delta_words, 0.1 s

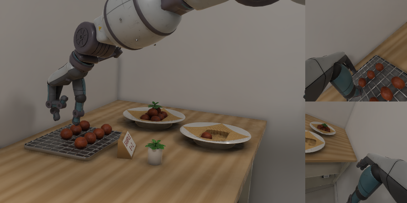R 575 243 1287, 0 100 0, -50 0 86, 119, tips 21 -14 152, 30 130 154, 6 130 155. L -225 303 1114, 1 100 -1, 86 -1 -51, 31, tips 21 -23 153, 22 -93 155, 9 -54 93. Base. Camera 384, 1 22 98, 100 -6 0

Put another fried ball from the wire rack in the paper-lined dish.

R right 0 L left 1 down 2 away 1 tipaway 0 close 1t500500500i500500500m500500500 B500500500
